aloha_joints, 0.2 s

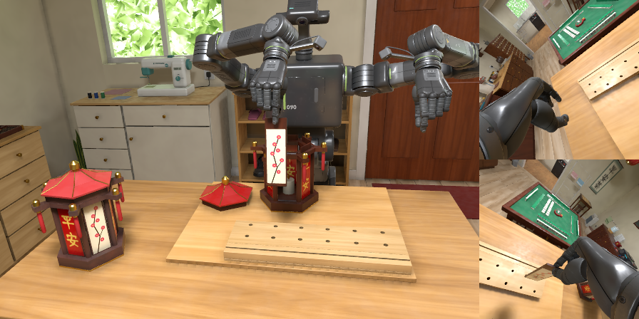R joints 123 13 -96 69 -104 81 -115, 626 -36 340, 10 -2 -99, 99 -14 10, 0, tips 15 37 125, 17 51 125, 6 44 63, -10 41 57, -21 41 51. L joints 127 66 -99 108 82 -75 43, 506 317 290, 6 -1 -100, -100 0 -6, 18, tips 15 -23 124, 15 -70 126, 6 -43 74, -10 -40 66, -22 -39 60. Torso joints 240. Base. Camera 1505 74 589, -91 -21 -37, -20 98 -6
[2.224, 1.160, -1.733, 1.886, 1.423, -1.310, 0.755, 0.19, 0.015, -0.023, 0.124, 0.015, -0.070, 0.126, 0.006, -0.043, 0.074, -0.010, -0.040, 0.066, -0.022, -0.039, 0.060, 2.140, 0.219, -1.671, 1.206, -1.810, 1.415, -2.010, 0.00, 0.015, 0.037, 0.125, 0.017, 0.051, 0.125, 0.006, 0.044, 0.063, -0.010, 0.041, 0.057, -0.021, 0.041, 0.051, 0.240, 0.000, 0.000, 0.000]

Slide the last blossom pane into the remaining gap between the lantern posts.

[2.224, 1.159, -1.733, 1.886, 1.423, -1.310, 0.756, 0.19, 0.015, -0.024, 0.124, 0.015, -0.070, 0.126, 0.006, -0.044, 0.074, -0.010, -0.040, 0.066, -0.021, -0.039, 0.059, 2.221, 0.247, -1.630, 1.301, -1.755, 1.511, -1.969, 0.00, 0.018, 0.053, 0.120, 0.019, 0.040, 0.122, 0.006, 0.045, 0.062, -0.010, 0.042, 0.056, -0.021, 0.042, 0.051, 0.240, 0.000, 0.000, 0.000]
